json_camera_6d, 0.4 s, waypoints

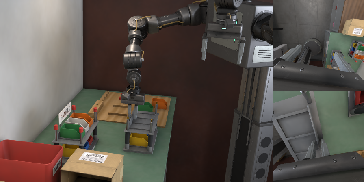R -19 127 1825, -4 95 32, -99 -8 13, 18. L 294 -113 1271, -4 94 33, -95 -14 29, 110. Base. Camera 840, 4 -94 -33
{"right": {"position": [-0.019, 0.127, 1.825], "rotation": [-0.153, 0.314, -0.937, -0.988, -0.084, 0.133], "gripper": 0.018}, "left": {"position": [0.294, -0.113, 1.271], "rotation": [-0.322, 0.297, -0.899, -0.946, -0.141, 0.292], "gripper": 0.110}, "base": [0.000, 0.000, 0.000]}

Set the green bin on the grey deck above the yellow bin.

{"right": {"position": [-0.027, 0.072, 1.827], "rotation": [-0.235, 0.308, -0.922, -0.971, -0.109, 0.211], "gripper": 0.024}, "left": {"position": [0.294, -0.113, 1.271], "rotation": [-0.322, 0.297, -0.899, -0.946, -0.141, 0.292], "gripper": 0.110}, "base": [0.000, 0.000, 0.000]}
